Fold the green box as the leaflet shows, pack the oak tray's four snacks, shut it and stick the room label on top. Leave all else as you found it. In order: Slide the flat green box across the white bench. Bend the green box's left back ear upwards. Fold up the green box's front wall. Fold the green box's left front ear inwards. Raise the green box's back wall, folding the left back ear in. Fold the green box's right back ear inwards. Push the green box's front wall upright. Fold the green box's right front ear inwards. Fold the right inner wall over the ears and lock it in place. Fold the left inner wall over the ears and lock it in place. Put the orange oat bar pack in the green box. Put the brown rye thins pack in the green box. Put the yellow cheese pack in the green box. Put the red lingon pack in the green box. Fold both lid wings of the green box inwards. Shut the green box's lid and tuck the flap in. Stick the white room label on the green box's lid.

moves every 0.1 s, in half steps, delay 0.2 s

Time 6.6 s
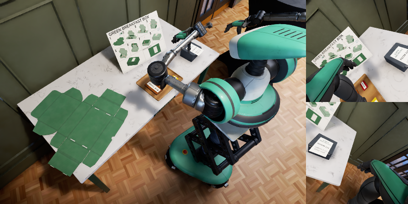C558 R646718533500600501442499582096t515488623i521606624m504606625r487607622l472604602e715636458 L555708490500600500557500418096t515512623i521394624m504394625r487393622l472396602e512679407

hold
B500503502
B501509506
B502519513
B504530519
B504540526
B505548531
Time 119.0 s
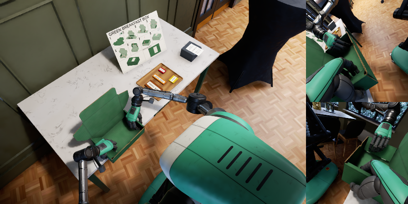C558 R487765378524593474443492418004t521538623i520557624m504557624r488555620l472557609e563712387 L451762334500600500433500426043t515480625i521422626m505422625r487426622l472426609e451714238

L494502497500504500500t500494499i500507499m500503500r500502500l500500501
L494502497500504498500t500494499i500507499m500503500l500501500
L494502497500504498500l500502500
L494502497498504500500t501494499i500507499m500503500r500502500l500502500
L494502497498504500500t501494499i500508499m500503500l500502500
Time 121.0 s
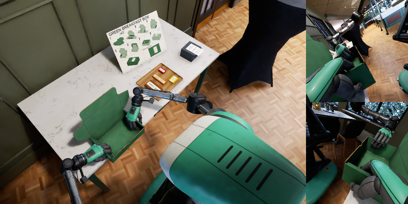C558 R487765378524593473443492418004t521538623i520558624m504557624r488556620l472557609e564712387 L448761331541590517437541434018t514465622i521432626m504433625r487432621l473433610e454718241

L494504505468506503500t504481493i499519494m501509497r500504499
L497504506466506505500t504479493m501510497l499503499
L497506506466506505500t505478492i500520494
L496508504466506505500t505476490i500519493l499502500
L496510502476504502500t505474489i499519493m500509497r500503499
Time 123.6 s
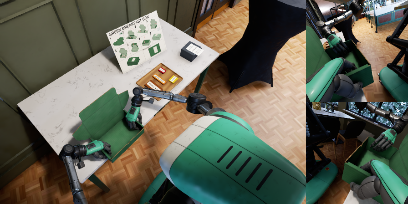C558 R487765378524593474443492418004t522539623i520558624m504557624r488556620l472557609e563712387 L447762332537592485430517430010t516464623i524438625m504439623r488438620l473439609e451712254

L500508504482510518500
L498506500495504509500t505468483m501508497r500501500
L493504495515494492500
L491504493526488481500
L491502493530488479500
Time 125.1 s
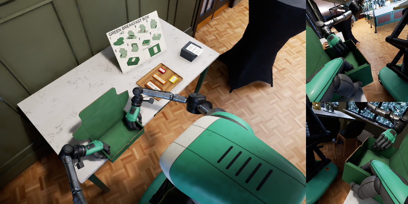C558 R487765378524593474443492418004t521539623i520558624m504557624r488556620l472557609e563712387 L446762331537591484430516431003t516460623i516442624m504442623r488441620l473440608e450711255

Lt504469484m500509497r500501500l500501500
R506522499
R506510499 L500504504
R498502504 L494504505500498500500
R479500512494500497500t496512496r500499500 L483508508498494500500i503522490r500502500l500501500
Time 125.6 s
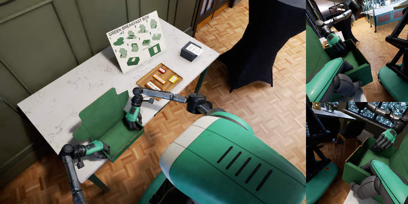C558 R487765378525593474443492418004t521539623i520558624m504557624r488556621l472557609e564712387 L446762331537591484430517431003t515460623i516442624m504442624r488442620l472440609e450711255

R460498518490500501500t497512496 L473512511496492502500
R448496521490500503500 L467514509496492504500
R452496519492502503500t498514495 L471516507496492504500t501469484i498522490r500503499l500502500
R471498511t498516494i500496499 L482514502
R488498505i500497499 Lt498470484m501509496
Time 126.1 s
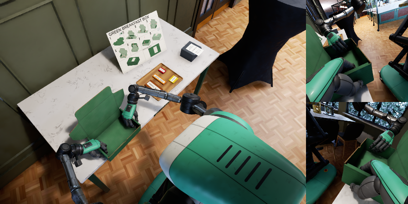C558 R479764381524592470444488418005t520536624i520556624m504556623r488555621l472557609e552710385 L440762334537592485434514427003t519460623i522442625m504442624r488443620l472442609e450709258

hold
Lr500503499l501502500
Rt499517494
hold
Rt500517493 B500499500
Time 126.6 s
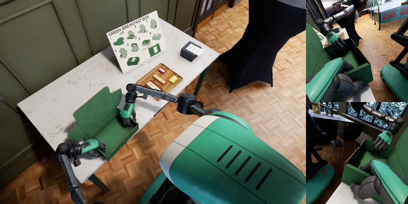C558 R478764382524592470444487418005t519536624i520557624m504556623r488555621l472557609e550709384 L440762334536592485434514426003t517459623i517442624m504442624r487443620l472443609e450709259

Lt499471484r501504499l500502499 B503492501
B508480501
Rt500516494 Lt498470484 B513466502
B517454502
R501502512 B521444503
Rt500516494i500495499m500498500l501499500 B523439504
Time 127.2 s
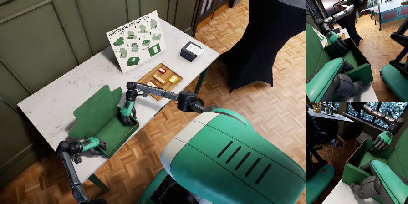C558 R480763390524592470445488418005t519537624i520558624m504557624r488555621l472557609e553709396 L441762341537592485434514426003t517460623i517442624m504443624r488443621l472444609e454709270

Rt501517494 Lt497470485r500504498 B523438504
Rm500499500 B522441504
R500500500496504498500i500495498 B520447504
B517456503
R498498498496504498500 B512467502
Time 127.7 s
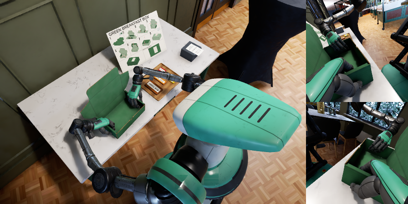C558 R488764420524592470445487417005t519537624i520558625m504557624r488555621l473556609e561709426 L451762372536592485435514425003t516460623i517442624m504443624r487444620l472444609e463709299

Rt502517493 B507480501
hold
hold
hold
hold
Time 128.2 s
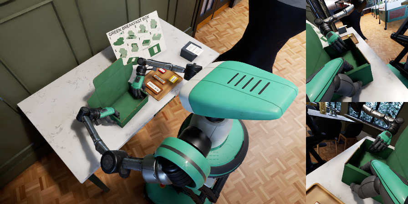C558 R492764433524592470446487417005t520537624i520557625m504557624r488555621l473556609e564709436 L454762383536592485436514425003t516460623i517442624m504443624r487444620l471444609e466709308

L502516498
hold
hold
R504508500496506500500t502514495i500496499 L498508500502500498500t498476488i503519492m500507496
R510518497494508503500t501506499i500499500 L498516500t498490497i502507498m500503499r500501499l500501500
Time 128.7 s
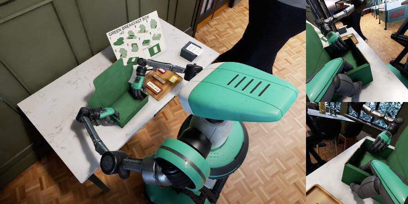C558 R492764432524592469445487417005t520537624i520557624m504556624r488555621l473556609e564709436 L454762383537592486436514425003t515460623i517442624m504443624r487443620l471444609e466709308

R510522497t500499500i500501500m500501500 L500526500502500498500t500501500i499500500m500499500r500499500l500499500
R510526499i500502500m500502500r500502500l500502500 L502532498502500498500i498499500
R508528501t500499499i500503500m500503500r500503500l501503500 L500532498t499502500i499499500m500498500r500498500l499498500
R510530501t500499499i500503500m500503500r500504500l501504500 L500526498498500498500t499502500i499498500m500498500r500497500l500497500
R510534501t499495499i500505500m500505500r500507500l501507500 L500528496t499506500i499495500m500495500r500494500l500493500
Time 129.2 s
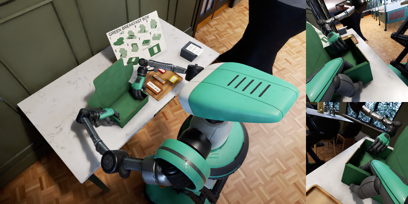C558 R492764431520593469444485418009t520534625i521558625m504558624r488556621l472557609e566711436 L454764383538592488435517426007t516463623i517440625m504441624r487442620l471443609e467709310

R510536503t496492500i500507501m500507501r500509501l501511500 L500530496t499511500i501491500m500493501r500492501l500491500
R510534501493504493500t495492500m500506501r500508501 L499530494i502494500l502491500
R508534499t496496501m500504501 L501532494t500505501r500496501
R506532497 L502532496i503500501
R508532495t499501500 L504532496m500499500
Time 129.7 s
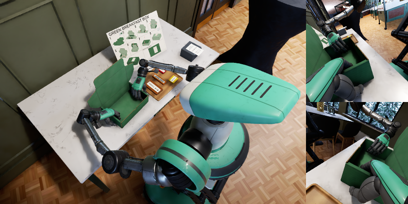C558 R491765431517594470444484419025t517526624i521566625m504566625r488566622l471568609e567711436 L454766384535593491434517427025t515473623i518432625m504434625r487434621l471432609e467709310

Rm500501500 L506532497l501499500
Rr499502500 L506530497
L506530497
hold
R508530499
